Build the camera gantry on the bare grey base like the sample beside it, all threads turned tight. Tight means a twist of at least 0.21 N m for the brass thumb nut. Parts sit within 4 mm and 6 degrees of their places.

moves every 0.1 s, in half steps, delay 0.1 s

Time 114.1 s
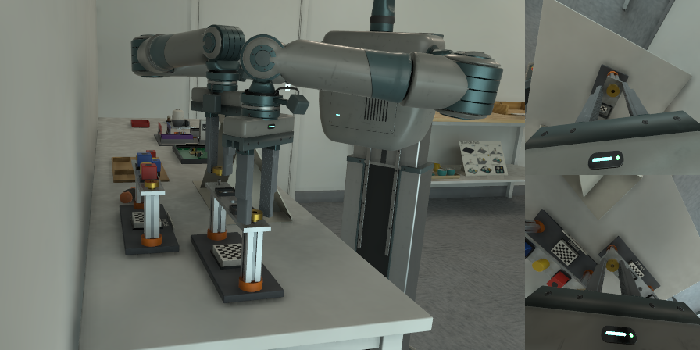C513 R480565521500600500585500447029e430507589 L499570461500600500435500424047e584509469

hold
R502500502
R502504502
R502508502
R502510502
R502510502
R502510502
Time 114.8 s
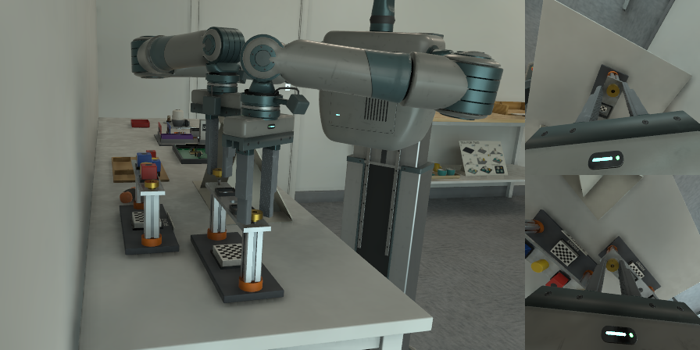C513 R480567521500600500585500447029e430508590 L499570461500600500435500424047e584509469

R502510500
R502512500
R502512500
R502512502
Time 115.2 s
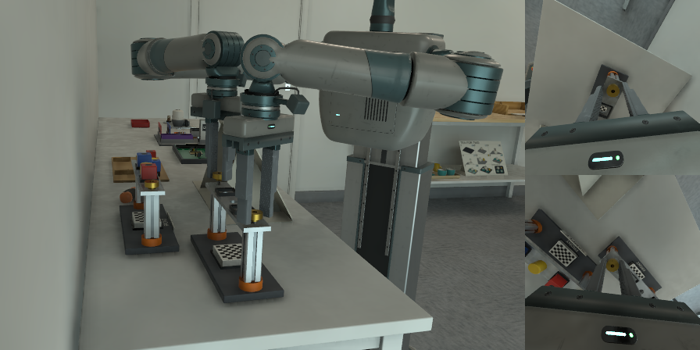C513 R480569521500600500585500447029e430509590 L499570461500600500435500424047e584509469

R502508502
hold
hold
R502498502
hold
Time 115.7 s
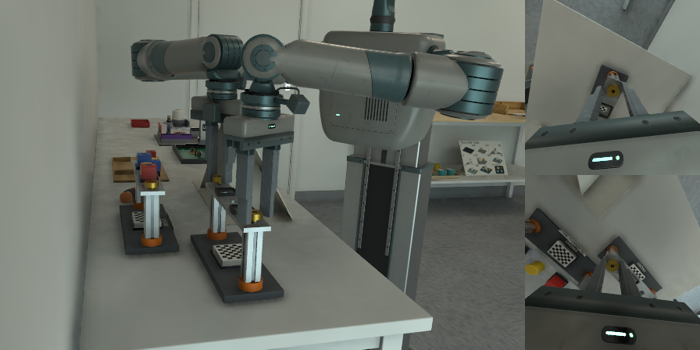C513 R480570521500600500585499447029e430510590 L499570461500600500435500424047e584509468

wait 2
R502500502502542502500 L502498502500546500469
R500504502502584502500 L502498502500592500500
R500504502502618502500 L502498502500628500500
R500504502502632502500 L501498504500642500500
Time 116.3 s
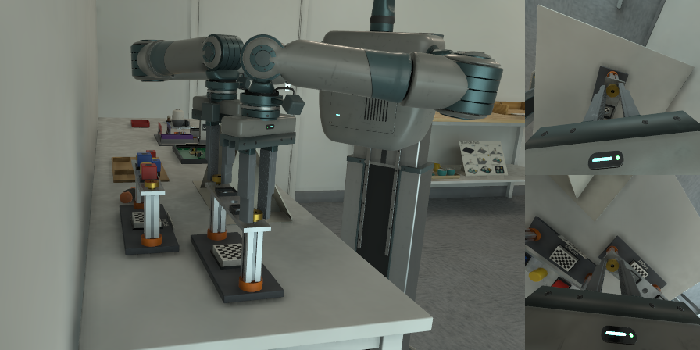C513 R480570521500600500575500433029e430510590 L499570461500600500422500437028e584509469

R500504502500638502500 L501498504500648500500
R500504502500640502500 L501498504500650500500
R500504502500640502500e503500494 L501498504500652500500
R500504502500640502500 L501498504500652500500
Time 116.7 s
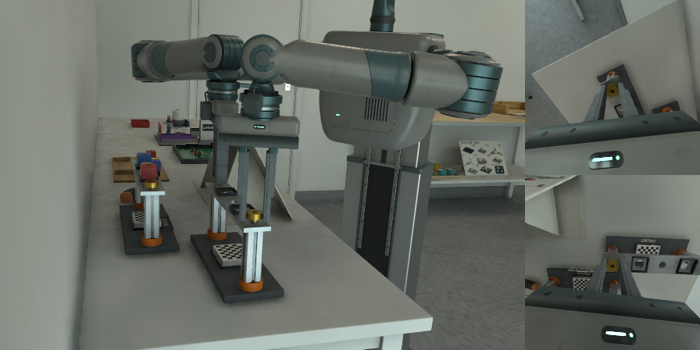C513 R480570520500600500512500401029e430511589 L499570461500600500400500509028e584509469

R499504504500640502500 L503498505500652500500
R499504504500626500500 L503498505500652500500
R499504504500552500500 L503498505500652498500
R501504504500468500510 L504498503500638498500
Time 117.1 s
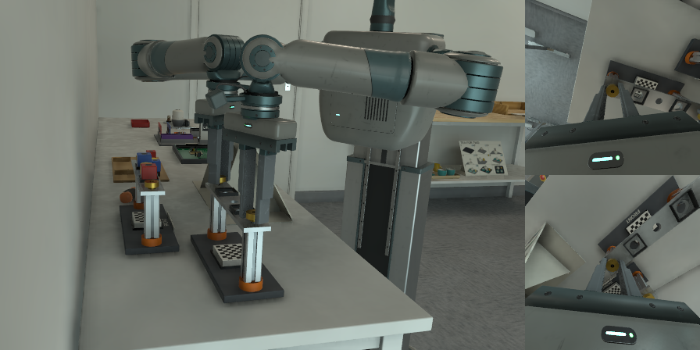C513 R480570520500600500442500419029e431510589 L499570461499600500439500579028e584508469

R501504504500400500509 L504498503500562498500
R502502502500366500500 L502498502500474500510
R502498500500354500500e503494494 L502498502500402500510
R502496500500350500500 L502498502500368500500
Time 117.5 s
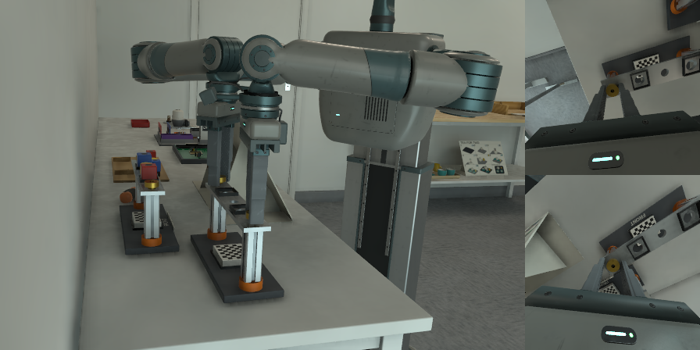C513 R479571521500600500470500405038e430511589 L499570461500600500479500598038e584508469

R502498500502350500500 L502498500500354500500
R502498502502348500500 L502498500500350500500
R502498502502348500500 L502498500500348500500
R502498500500348500500 L504498503500348500500
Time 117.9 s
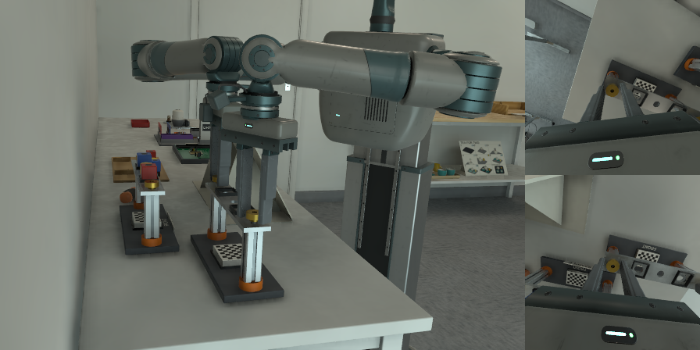C513 R479571521499600500548501412038e431510589 L499570461500600500419500558037e584509469

R502498500500348500500 L504498503500348500500
R502498500500348500500 L504498503500348500500
R502498502502348500500e500496498 L502498500500348500500
R502498502502364500479 L502498500500350500500
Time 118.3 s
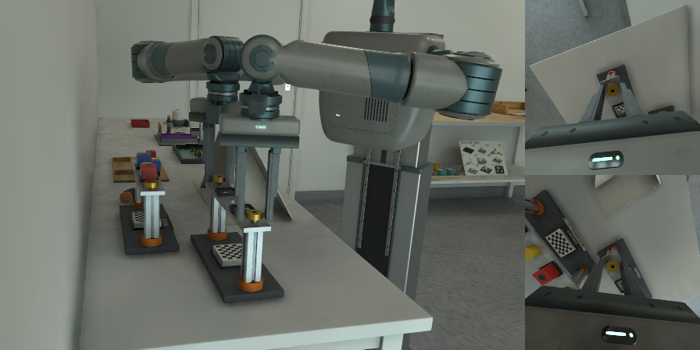C513 R479571521499600500597501476038e431511589 L499570461500600500402500480037e584509469

R502498502500440500500 L502498500500350500500
R502498500500528500500 L502498502500364500479
R502498500500598500500 L502498502500440500500
R502498500500632500500 L502498502500528500500
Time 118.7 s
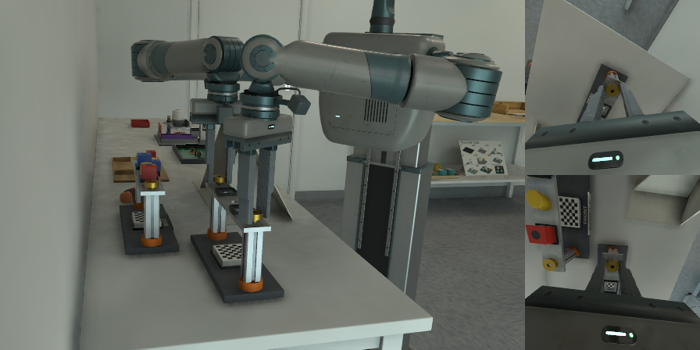C513 R479571521499600500598501520029e430510589 L499570461500600500447500415036e584510469

R502498500498646500500 L502498502500598500500
R502498500498650502500 L502498502500632500500
R500498500498652502500 L502498502500644500500
R500498502498652502500 L502498502500650500500
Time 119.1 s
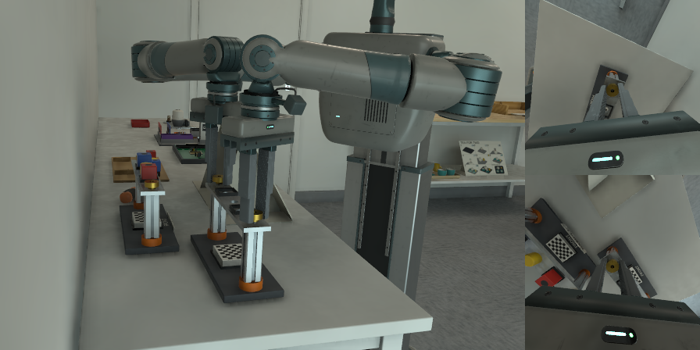C513 R480571521500600501586501449029e431511589 L499570461500600500425500434027e584510469

R500498502498652502500e500496500 L502498502500650500500
R500498502498652502500 L502498502500652500500
R500498502498652502500 L502498502500652500500
R500498502498652500500 L502498500500652500500
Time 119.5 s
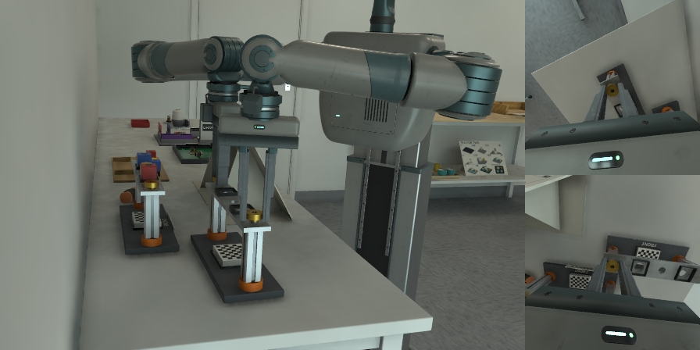C513 R480571520499600500521501402029e431511589 L499570461500600500400500509027e584509469

R500498502498652500500 L502498500500652500500
R499498504498636502500 L502498500500652500500
R499498504500560502500 L502498502500652500500
R499498504500472502510 L502498502500636500500
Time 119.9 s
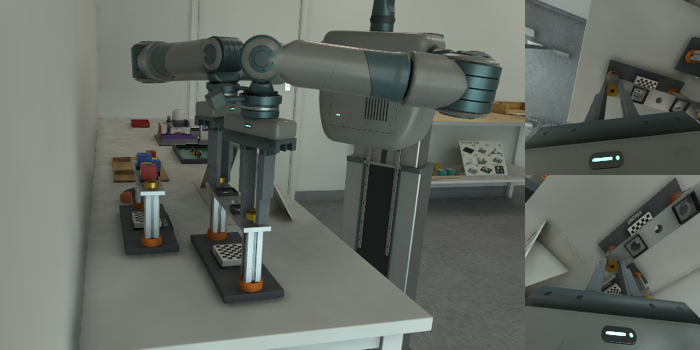C513 R480571520500600500444500417029e431511589 L499570461500600500439500580027e584509469

R499498504500402500509e500498500 L502498502500560500500
R502498502500368500500 L502498502500472502510
R502498502500354500500 L502498502500402502500
R502498502502350500500 L502498502500368500500
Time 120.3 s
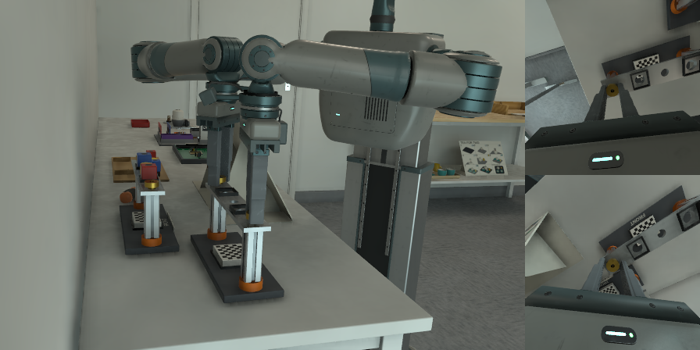C513 R479571521500600500470500405038e430511589 L499570461500600500479500598037e584508469

R502498502502350500500 L502498500500356500500
R502498500502350500500 L502498502500352500500
R502498500500348500500 L502498500500350500500
R502498500500348500500e500494498 L502498502500348500500
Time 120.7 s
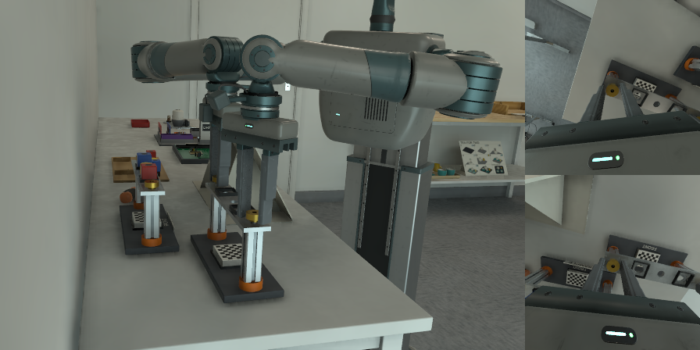C513 R479571521499600501548501412038e431511589 L499570461500600500419500558037e584509469

R502498502500348500500 L502498500500348500500e493502503
R502498502502348500500 L502498502500348500500
R502498502502348500500 L502496500500348500500
R502498502502364500479 L504498503500348500500
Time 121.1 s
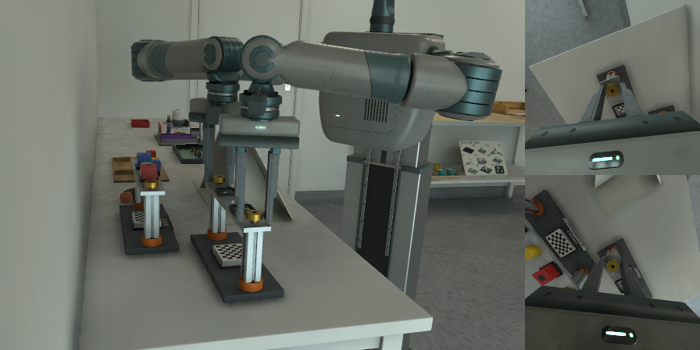C513 R479571521499600500597501476038e430510589 L499570461500600500402500480037e584509469

R502498500500440500500 L502500502500348500500
R502498500500528500500 L502498502500364500479
R502498500498598500500 L502498502500440500500
R502498500498632500500 L502498502500528500500
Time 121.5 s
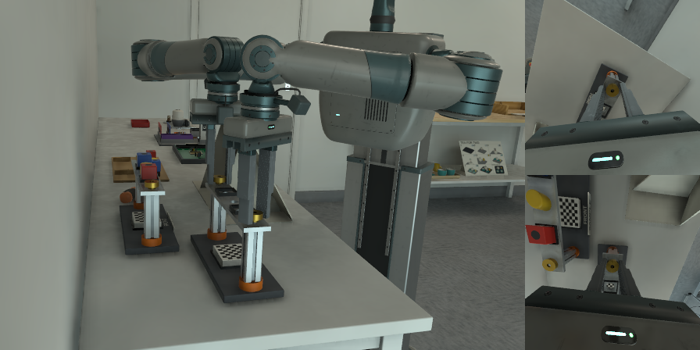C513 R479571521499600501598501520027e431510589 L499570461500600500447500415035e584510469

R502498500498646502500 L502498502500598500500
R502498500498650502500 L502498500500632500500
R500498500498652502500 L502498500500646500500
R500498502498652502500 L502498500500650500500
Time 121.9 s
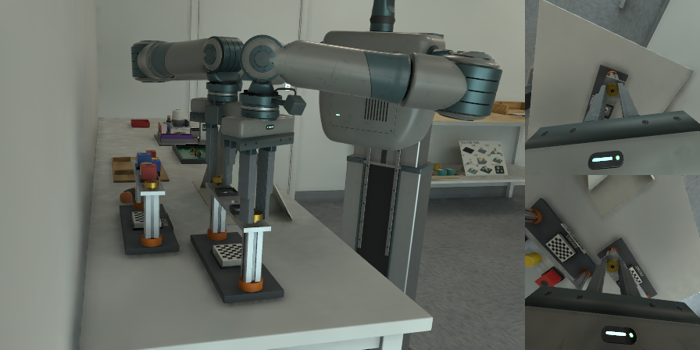C513 R480571521500600501586501449027e431511589 L499570461500600500425500434027e584509469

R500498502500652502500e500496498 L502498500500650500500
R500498502500652502500 L502498500500650500500
R500498502500652502500 L502498500500652500500
R500498502500652502500 L502498500500652500500
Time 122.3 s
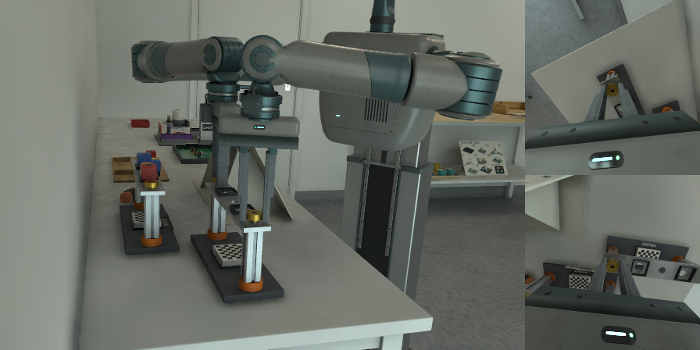C513 R480571520500600501521501402027e431511589 L499570461500600500400500509027e584509469

R500498502500652502500 L502498500500652500500
R499498504500636502500 L502498500500652500500
R499498504500560502500 L502498500500652500500
R499498504500480502500 L502498500500644500500
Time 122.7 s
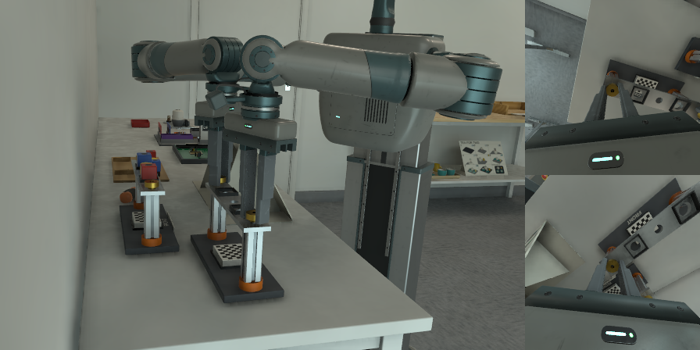C513 R480571520500600500443500418027e430511589 L499570461500600500439500580027e584509469

R499498504500448502500 L502498502500606500500
hold
R499498504500478502500
L502498502500510500500
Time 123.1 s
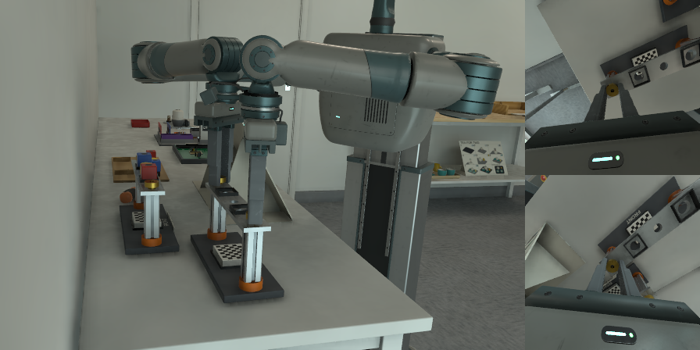C513 R480571520500600500451500413027e430511589 L499570461500600500498500600027e584509469

hold
hold
hold
R499498504500542502500 L500498502498454500510
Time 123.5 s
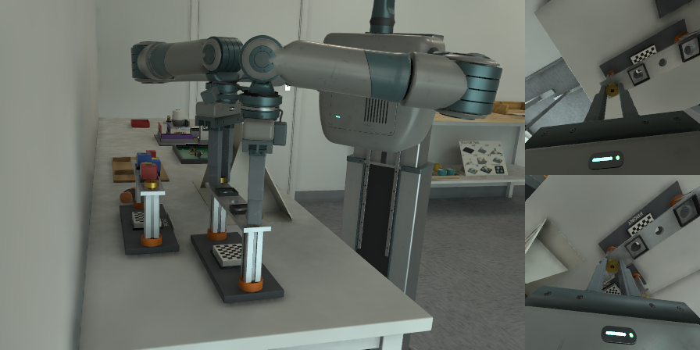C513 R480571520500600500454500411027e430511589 L499570461500600500502500600027e584509469

R499498504499572504500 L500498502498408502500
R499498504499534504500 L500498502498372502500
R499498504500462502510 L502498502500358502500
R499498504500398502500 L502498502500352500500
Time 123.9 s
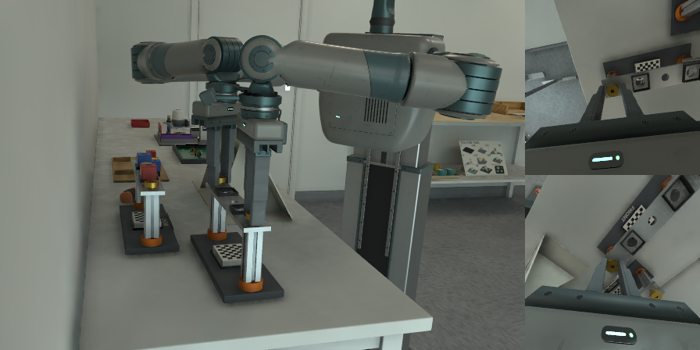C513 R480571520500600500435500424027e431511589 L499571461500600499466500594037e584509469

R499498504500366502500 L502498502500350500500
R502498502502354502500 L502498502500348500500
R502500502502350502500e503500494 L502498500500348502500
R504498501502348500500 L502498500500348502500
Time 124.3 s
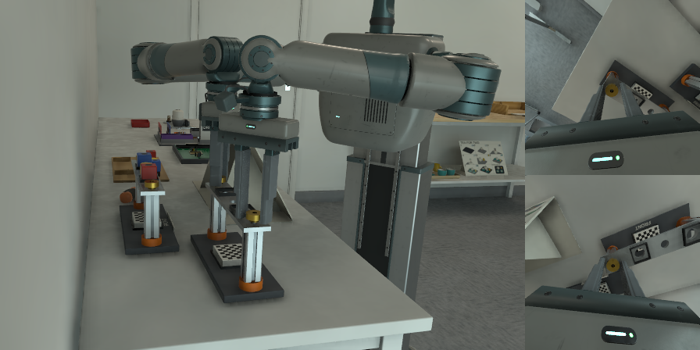C513 R479571521499600500490500401037e430512589 L499571461500600500409500541037e583510469

R502498502502348500500 L502498500500348502500
R502498502502348500500 L502498502500348500500
R502498502502348500500 L502498502500348500500
R502498502502348500500e500496498 L502498502500348500500
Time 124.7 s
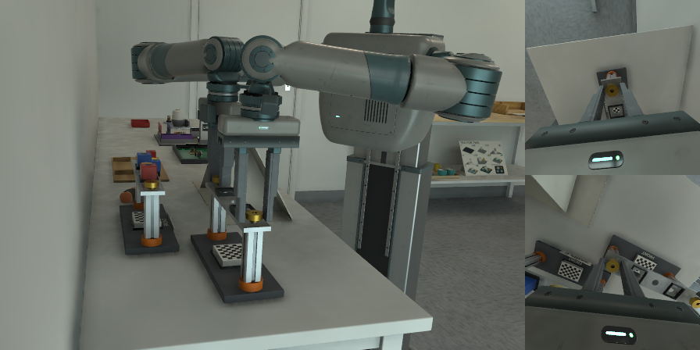C513 R479571521499600500566501425037e431512589 L499571461500600499408499460037e584510469

R502498500502348500500 L502498502500364500479
R502498500502348500500 L504498503500440500500
R502498500500364500479 L502498500500528500500
R502498500500440500500 L502498500500598500500
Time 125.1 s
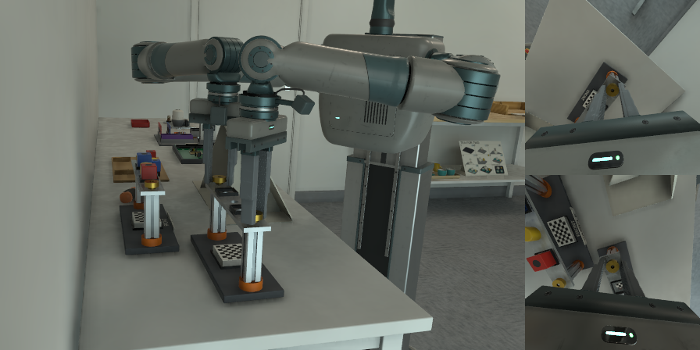C513 R479571521499600500599501487037e431511589 L499571461500600499453500412028e583511469

R502498502500528500500 L502498500500632500500
R502498502500598500500 L502498500500646500500
R502498502498632500500 L502498500500650500500
R502498502498646500500e500496500 L502498500500650500500
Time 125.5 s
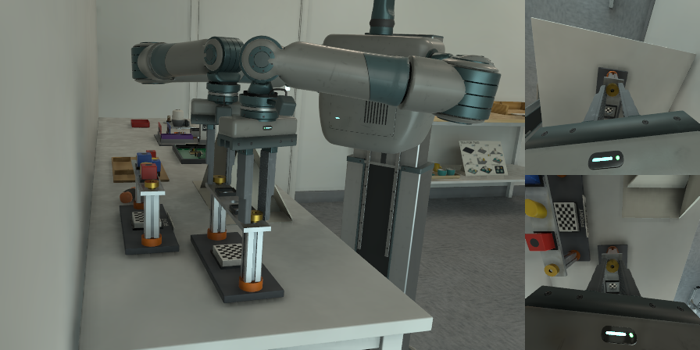C513 R480571521499600500600501506027e431512589 L499571461500600499413500451028e584511469

R502498502498650500500 L502498500500652500500
R502498502498652502500 L502498500500652500500
R502498502498652502500 L500498500498652500500
R500498502498652502500 L500498500498652500500
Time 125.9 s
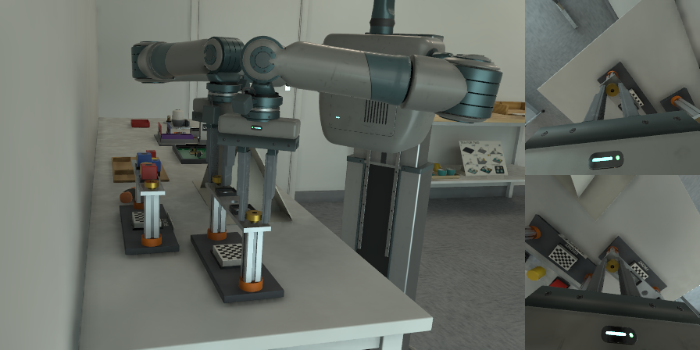C513 R480571521499600500574501433027e431511589 L499571461500600500405500530028e584510469

R500498502498652502500 L500498500498652500500
R500498502498652500500 L500498500498652500500
R500498502498652502500 L500498500498636500500
R499498504498652502500 L500498500498560500500
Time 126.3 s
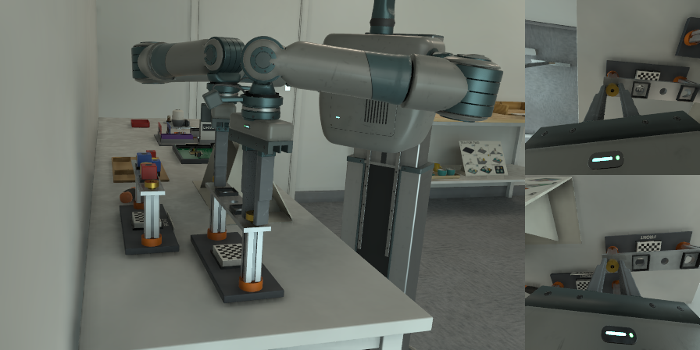C513 R480571520499600500501500400027e431512589 L499571461500600500457500590028e584510469

R499498504498636502500e500498500 L500498502498472500510
R499498504498560502500 L500498502498402500509
R499498504500472502510 L500498502500368500500
R499498504500402500500 L502498502500354500500
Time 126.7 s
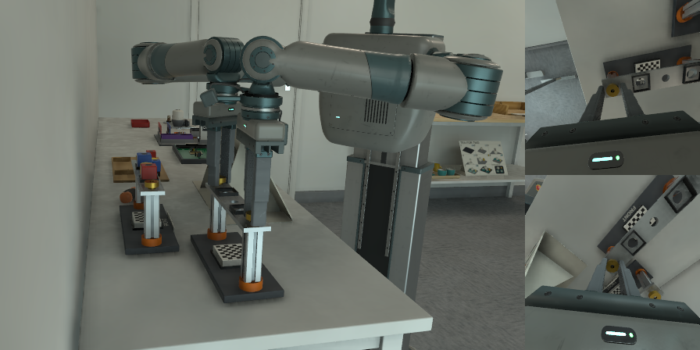C513 R480571520500600501436500423027e431512589 L499571461500600500465500594038e584510469

R501498504500368500500 L502496502500350502500
R502498502500354500500 L502496500500348500500
R502498500500350500500 L502498500500348500500
R502498500500350500500e500500500 L502498500500348500500
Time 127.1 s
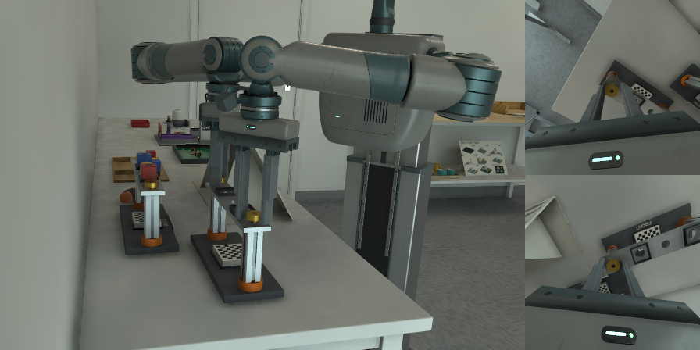C513 R479571521499600500490500400037e430512589 L499571461500600500409500541037e584510469

R502498500502350500500 L502498502500348500500
R502498502502348500500 L502498502500348500500
R504498501502348500500 L502498502500350500500
R502498500502348500500 L502500502500350500500
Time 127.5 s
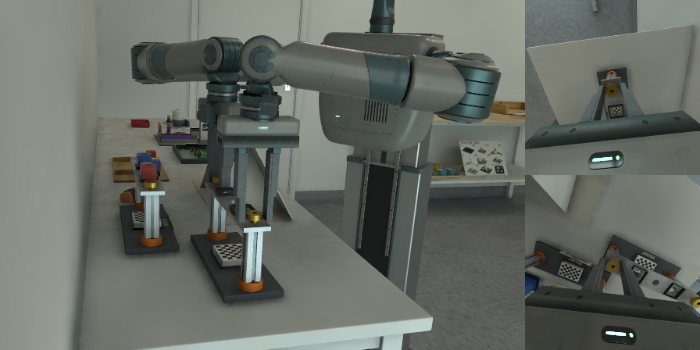C513 R479571521499600500566501425037e430512589 L499571461500600500408500460037e584510469

R502498500502348500500 L502498502500364502479
R502498502500348500500 L504498503500440500500
R502498502500364500479e500498500 L504498501500528500500
R502498502500440500500 L502498500500598500500
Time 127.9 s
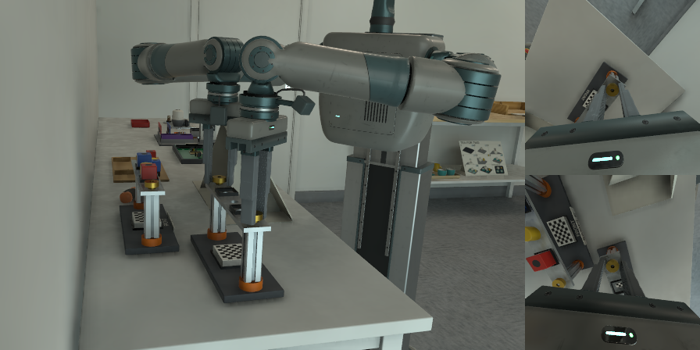C513 R479571521499600500600501498037e431512589 L499571461500600500455500411029e584511469

R502498500500528500500 L502498500500632500500
R502498500500598500500 L502498500500644500500
R502498500500632500500 L502498500498650500500
R502498500498646502500 L502498500498650500500
